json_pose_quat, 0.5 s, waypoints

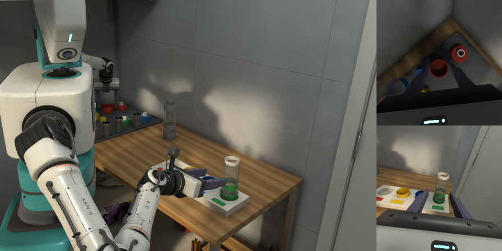R 488 -64 979, 79 53 -31, 56 -83 0, 68. L 180 886 892, 0 34 -94, 100 0 0, 74. Camera 187 -981 1547, 21 90 -38, 98 -22 4
{"right": {"position": [0.488, -0.064, 0.979], "rotation": [0.171, -0.773, -0.237, -0.564], "gripper": 0.068}, "left": {"position": [0.180, 0.886, 0.892], "rotation": [0.125, -0.696, -0.696, -0.123], "gripper": 0.074}}

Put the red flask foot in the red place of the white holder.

{"right": {"position": [0.488, -0.064, 0.980], "rotation": [0.173, -0.775, -0.234, -0.561]}, "left": {"position": [0.184, 0.880, 0.903], "rotation": [0.125, -0.697, -0.696, -0.122], "gripper": 0.047}}
